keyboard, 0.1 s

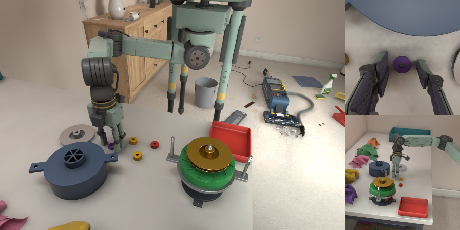R -174 471 476, 0 100 0, -93 0 36, 45. Base. Camera 489, 3 59 80, 100 -4 0

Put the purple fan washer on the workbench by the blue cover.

> r6
